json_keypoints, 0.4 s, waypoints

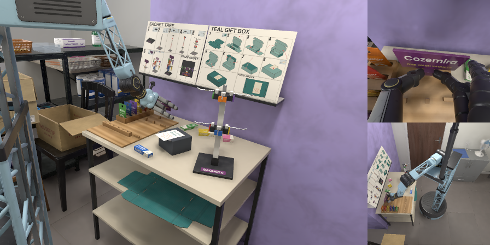R 546 590 81, 69 33 -64, 49 -87 7, 17, tips 0 -22 175, 30 100 174, 0 19 178, -30 104 172. Base. Camera 112 -694 552, 39 84 -37, 92 -39 7
{"arm": {"points": [463.1, 549.7, 158.4, 536.7, 605.9, 79.8, 554.9, 573.5, 82.5], "thumb": [0.0, -21.6, 175.2], "index": [30.3, 99.9, 174.4], "middle": [0.0, 19.0, 177.8], "ring": [-30.3, 103.8, 172.4]}, "base": [0.0, 0.0, 0.000]}

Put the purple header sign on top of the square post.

{"arm": {"points": [485.9, 462.1, 227.5, 560.2, 515.6, 149.0, 572.2, 496.7, 150.7], "thumb": [0.0, -0.3, 166.3], "index": [30.3, 97.4, 175.6], "middle": [0.0, -14.8, 160.7], "ring": [-30.3, 99.2, 174.4]}}
